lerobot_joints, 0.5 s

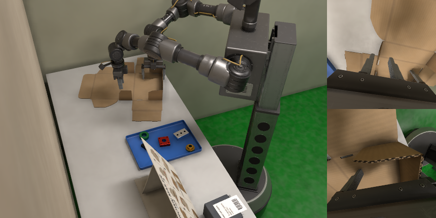R joints 85 23 -107 88 -66 0 52, 535 -161 16, -3 12 -99, -98 -22 0, 110. L joints 100 -12 -142 42 -55 49 -14, 654 67 116, -7 -2 -100, 22 -98 0, 40. Torso joints 711. Base. Camera 86 1541 1370, 16 -72 -68, -97 -23 1
{"right_j1.pos": 84.9, "right_j2.pos": 23.1, "right_j3.pos": -106.9, "right_j4.pos": 87.8, "right_j5.pos": -65.6, "right_j6.pos": 0.4, "right_j7.pos": 51.9, "right_grip.pos": 100, "left_j1.pos": 99.6, "left_j2.pos": -11.8, "left_j3.pos": -142.3, "left_j4.pos": 42.4, "left_j5.pos": -55.3, "left_j6.pos": 48.6, "left_j7.pos": -13.8, "left_grip.pos": 36, "t1.pos": 711.4, "forward.pos": 0.0, "left.pos": 0.0, "turn_left.pos": 0.0}

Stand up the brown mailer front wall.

{"right_j1.pos": 84.3, "right_j2.pos": 21.9, "right_j3.pos": -107.5, "right_j4.pos": 84.7, "right_j5.pos": -66.0, "right_j6.pos": 2.6, "right_j7.pos": 50.4, "right_grip.pos": 100, "left_j1.pos": 98.5, "left_j2.pos": -12.7, "left_j3.pos": -144.3, "left_j4.pos": 39.8, "left_j5.pos": -54.5, "left_j6.pos": 50.6, "left_j7.pos": -14.0, "left_grip.pos": 36, "t1.pos": 710.7, "forward.pos": 0.0, "left.pos": 0.0, "turn_left.pos": 0.0}
